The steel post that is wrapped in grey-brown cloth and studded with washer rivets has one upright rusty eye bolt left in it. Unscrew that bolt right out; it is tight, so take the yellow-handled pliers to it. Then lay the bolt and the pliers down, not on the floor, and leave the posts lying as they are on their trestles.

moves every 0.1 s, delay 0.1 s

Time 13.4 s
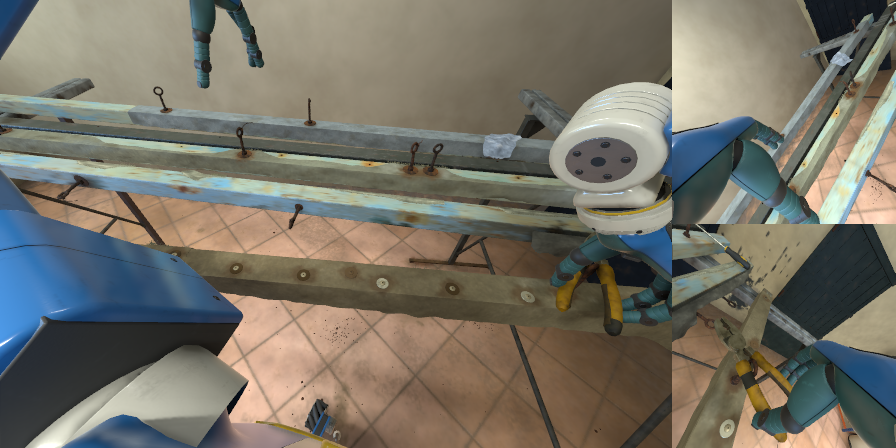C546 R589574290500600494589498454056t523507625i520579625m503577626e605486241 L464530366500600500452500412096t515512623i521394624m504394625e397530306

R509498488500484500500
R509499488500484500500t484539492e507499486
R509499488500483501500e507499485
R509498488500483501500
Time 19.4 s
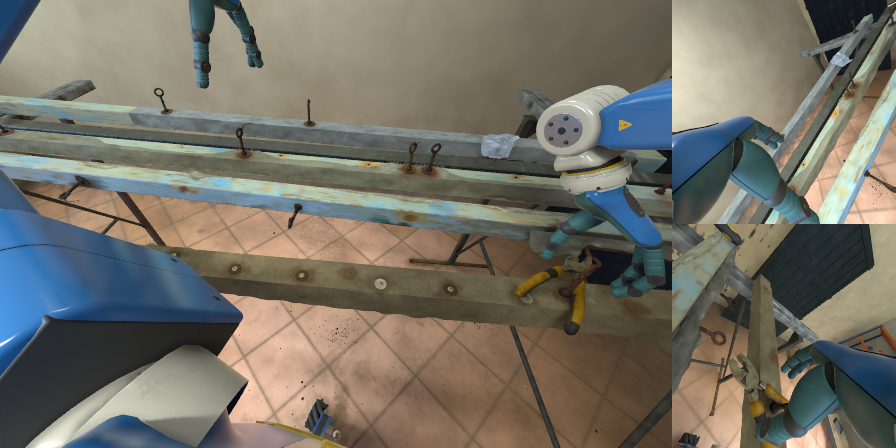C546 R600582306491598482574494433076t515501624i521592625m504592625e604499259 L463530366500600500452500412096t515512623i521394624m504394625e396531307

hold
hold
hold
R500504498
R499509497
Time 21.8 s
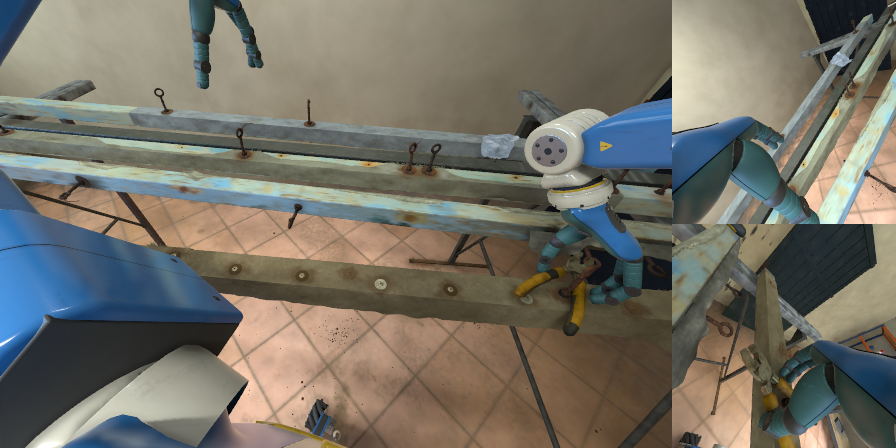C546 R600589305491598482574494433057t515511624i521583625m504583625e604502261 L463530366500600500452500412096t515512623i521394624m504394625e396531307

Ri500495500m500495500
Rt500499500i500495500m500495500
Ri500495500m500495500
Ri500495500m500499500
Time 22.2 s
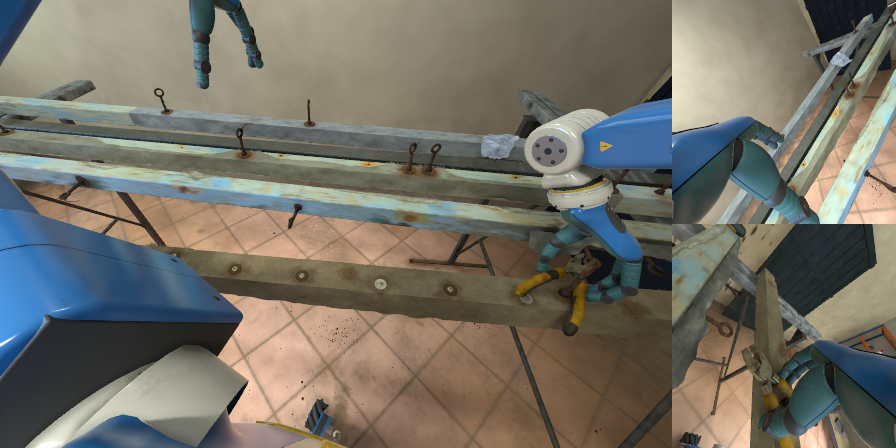C546 R600589305491598482574494433053t515509624i521577626m504578625e604502261 L463530366500600500452500412096t515512623i521394624m504394625e396531307

Ri500495500m500501500
Ri500495500
Ri500494500
Rt500508500i500496499m500497499
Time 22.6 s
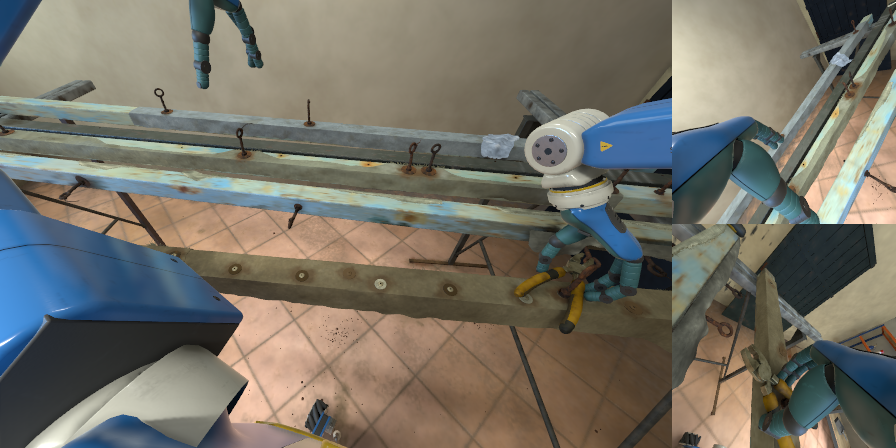C546 R600589305491598482574494433050t515509624i521573626m504577626e604502261 L463530366500600500452500412096t515512623i521394624m504394625e396531307

Rt501519498i499490497m500493498
Rt502529495i499483495m500489497
Rt502529494i499481495m500490498
Rt501528494i500480495m500490498
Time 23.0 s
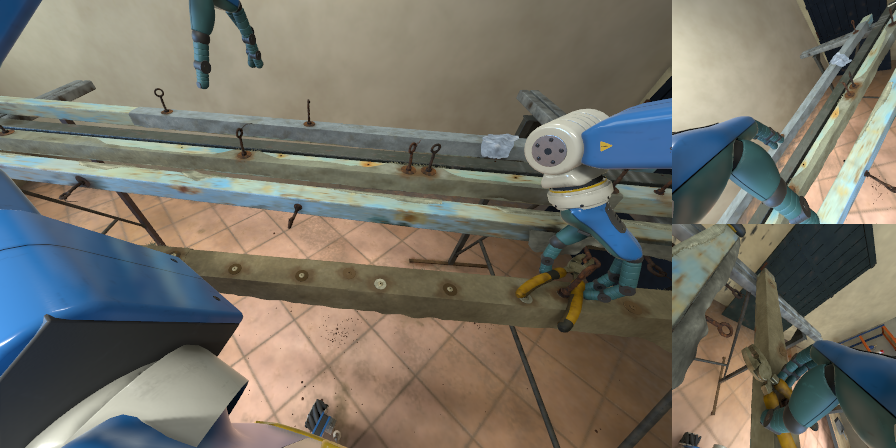C546 R600589305491598482574494433042t516515624i521571625m504574624e604502261 L463530366500600500452500412096t515512623i521394624m504394625e396531308

Rt502522494i499482495m500489498
Rt501516497i499486497m500492499
Rt501517496m500491498
Rt502521495i500483495m500490498
R499496499t502526493i500480494m500487497
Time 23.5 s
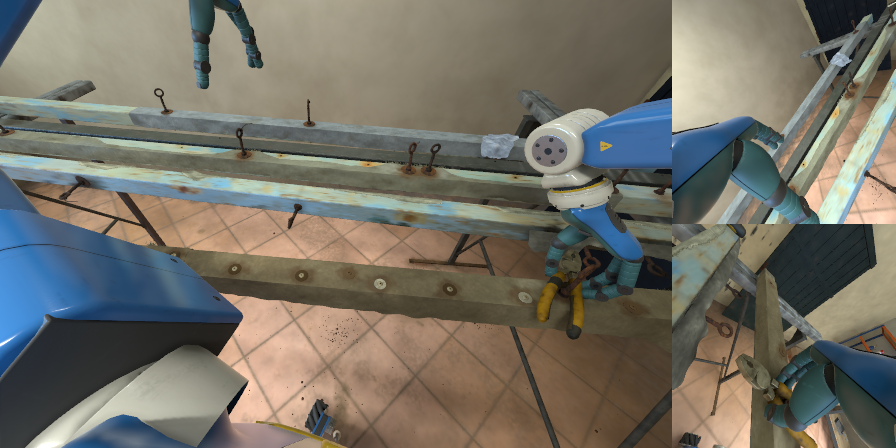C546 R600588305491598482574494433032t515522624i520566625m504571625e603502261 L463530366500600500452500412096t515512623i521394624m504394625e396531308

R499493499500501501500
R500490498500507501500i499481493
R501488497500514500500
R502487496500518500500
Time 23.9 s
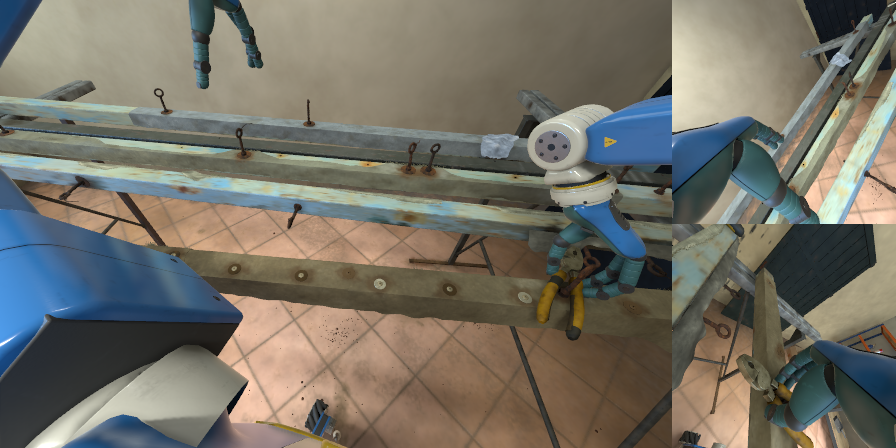C546 R600587305490598483572495431031t514522624i522565626m504570626e604501261 L463530366500600500452500412096t515512623i521394624m504394625e396531308

R503488496500518500500
R503492496500512500500t502520495i499486495m500492497
R502495497500506500500t502519496i499487496m500493498
Rt501522494i499485495m501492497
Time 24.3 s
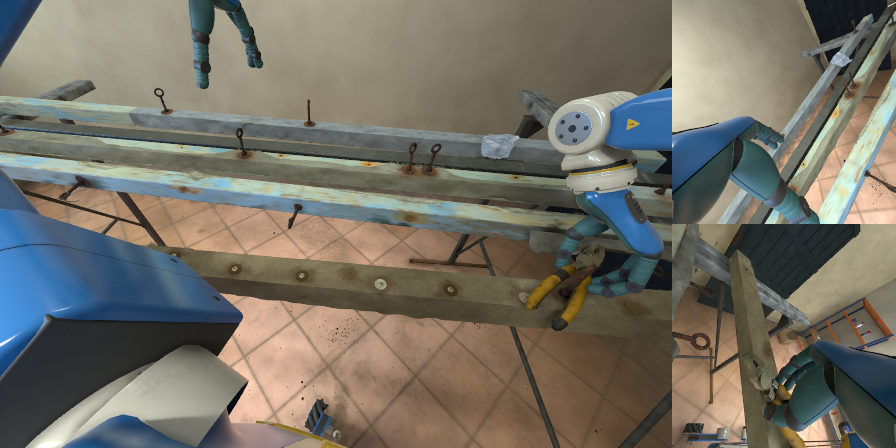C546 R601583305487598485556495417030t515521624i522564625m504568626e605501259 L463530366500600500452500412096t515512623i521394624m504394625e396531307

Rt501525493i498483494m501491497
Rt502528492i498482493
R501497498499503501500
R504494498498509503500
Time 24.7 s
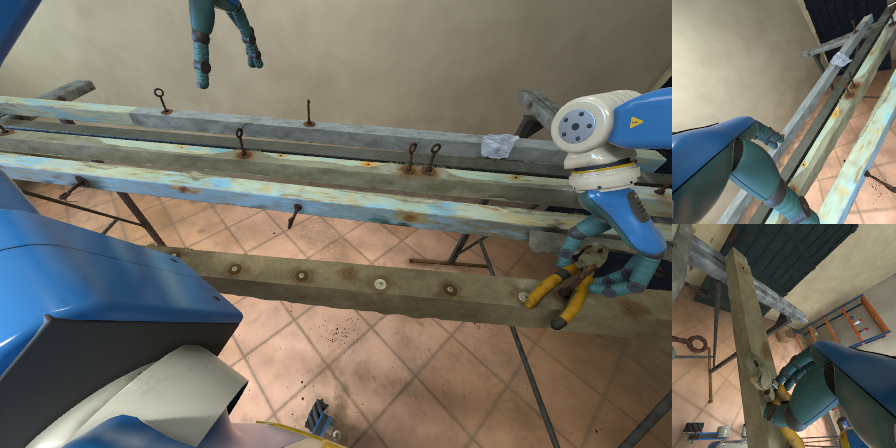C546 R601583304487598485554495416030t515521624i521565625m504568626e605501259 L463530366500600500452500412096t515512623i521394624m504394625e396531307

R506492498498513504500
R507489498498513504500
R505488498498509504500
R503486497498506504500
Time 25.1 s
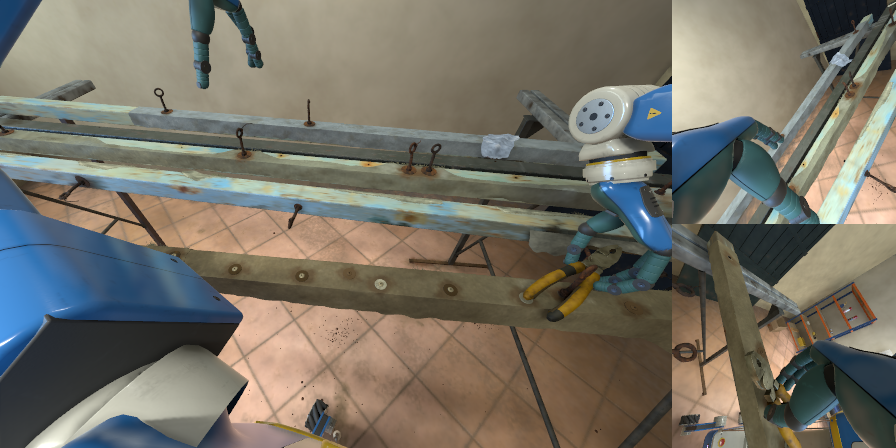C546 R602581304480597485541494409030t515521624i521564625m505568626e607503259 L463530366500600500452500412096t515512623i521394624m504394625e396531307

R501485498498503504500e498498500
R501485498499502504500
R501485498499502503500
R502485498499502503500
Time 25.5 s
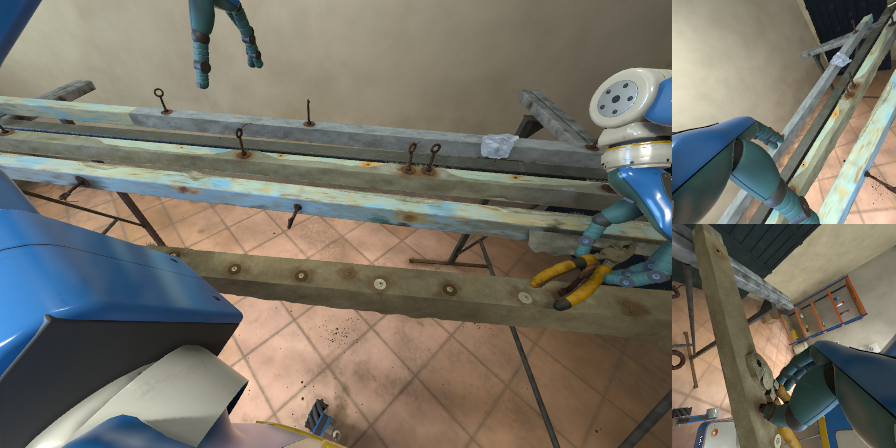C546 R603576304475595484536494407030t515521624i521564625m505568626e607502258 L463530366500600500452500412096t515512623i521394624m504394625e396531307

R502488498499502503500
R501493498499501502500
hold
Rt501528492
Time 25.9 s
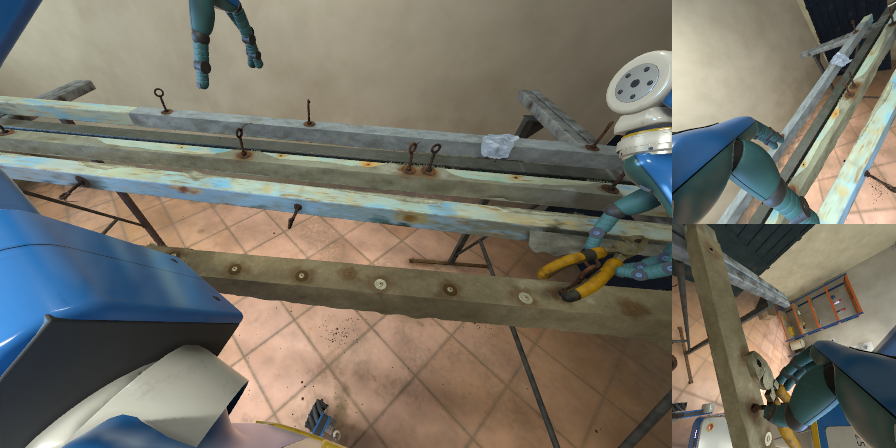C546 R603572304471594484534494406030t515521624i521564625m505568626e608502258 L463530366500600500452500412096t515512623i521394624m504394625e396531307

hold
hold
hold
R501490498
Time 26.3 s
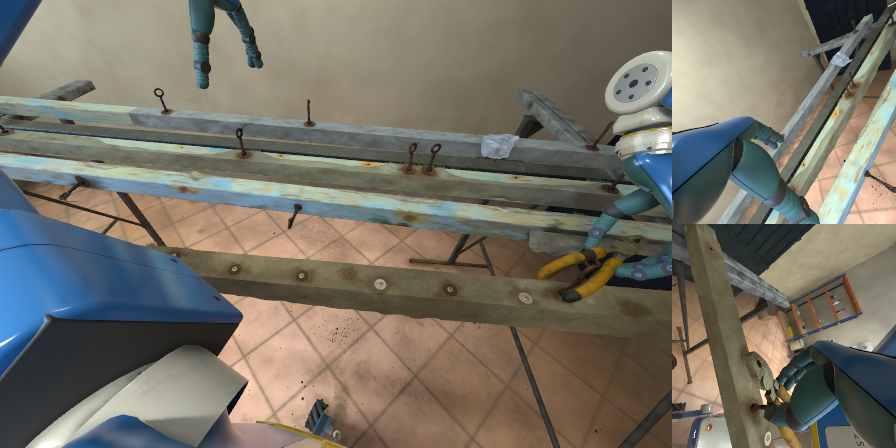C546 R603572304471594483534494406030t514521624i521564625m505568626e608502258 L463530366500600500452500412096t515512623i521394624m504394625e396531307

R500482498
R497476499500497500500e489488500
R492478499500493501500e482484503
R481485501499484501500e478485507
